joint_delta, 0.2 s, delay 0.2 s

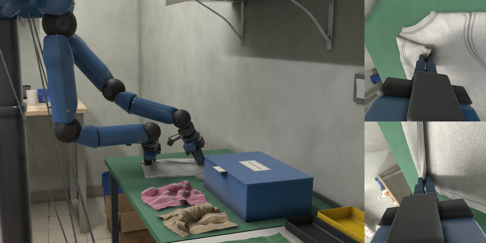R joints -11 -4 94 44 -78 12, 417 7 823, 6 71 -70, -6 -70 -71, 9. L joints -36 39 40 -29 -66 10, 633 -60 826, 45 23 -87, -47 -77 -44, 9. Torso joints 718. Base. Camera 81 -1849 1334, 25 95 -18, 97 -25 0

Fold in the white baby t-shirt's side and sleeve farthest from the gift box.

R500500500500500500495 L500501498500500500499 B500500500
